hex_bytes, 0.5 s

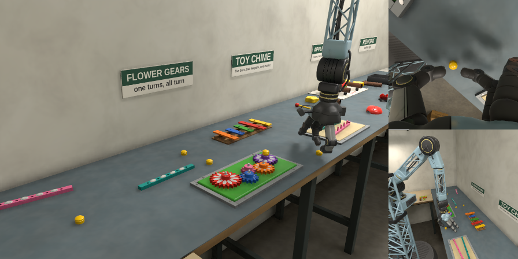R 449 451 1075, 0 100 4, -3 -4 100, 31, tips 0 -28 158, 30 122 160, 0 26 160, -30 124 157. Base. Camera 478, 0 33 94, 100 0 0

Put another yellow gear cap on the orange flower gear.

80180A91B800800800D4780082F7FF8008008008007D97FF800800800800800800
